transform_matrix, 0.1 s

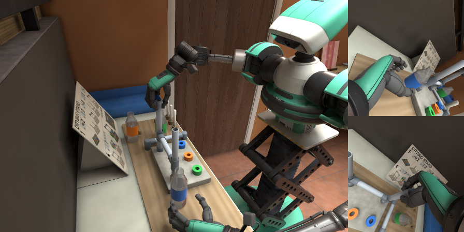R 589 -131 259, 3 -5 -100, 100 -4 3, 14, tips 15 30 124, 23 57 125, 7 61 126, -10 41 60, -21 40 55. L 613 179 90, -3 -100 -8, -100 4 0, 68, tips 15 -5 124, 21 -88 125, 3 -88 125, -13 -88 122, -27 -91 109. Camera 811 553 639, -33 -79 -51, -92 38 1
right matrix: 0.037 0.999 0.026 0.589 0.998 -0.035 -0.049 -0.131 -0.048 0.027 -0.998 0.259; gripper: 0.014; thumb: 0.015 0.030 0.124; index: 0.023 0.057 0.125; middle: 0.007 0.061 0.126; ring: -0.010 0.041 0.060; little: -0.021 0.040 0.055
left matrix: -0.005 -0.999 -0.035 0.613 -0.080 0.035 -0.996 0.179 0.997 -0.003 -0.080 0.090; gripper: 0.068; thumb: 0.015 -0.005 0.124; index: 0.021 -0.088 0.125; middle: 0.003 -0.088 0.125; ring: -0.013 -0.088 0.122; little: -0.027 -0.091 0.109

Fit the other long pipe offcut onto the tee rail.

right matrix: 0.036 0.999 0.025 0.588 0.998 -0.035 -0.049 -0.131 -0.048 0.027 -0.998 0.250; gripper: 0.000; thumb: 0.015 0.035 0.123; index: 0.024 0.057 0.125; middle: 0.006 0.056 0.124; ring: -0.010 0.041 0.059; little: -0.021 0.040 0.054
left gripper: 0.069; thumb: 0.015 -0.004 0.124; index: 0.021 -0.089 0.125; middle: 0.004 -0.088 0.125; ring: -0.013 -0.089 0.122; little: -0.027 -0.090 0.108
